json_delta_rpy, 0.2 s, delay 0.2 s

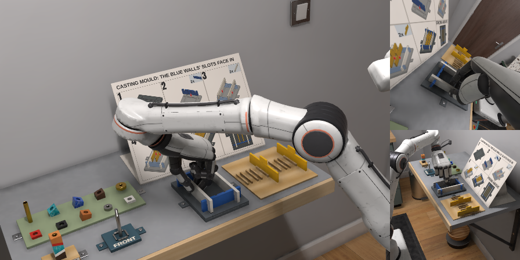R 539 265 52, 1 -5 -100, -1 -100 5, 2, tips 21 55 176, 33 78 178, 8 78 177, -14 58 85, -28 53 80. Camera -463 752 803, 79 -40 -47, -48 -87 -8

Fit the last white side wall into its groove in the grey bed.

{"arm": {"position": {"x": 0.2, "y": 0.1, "z": -1.7}, "grip": 0.00}}
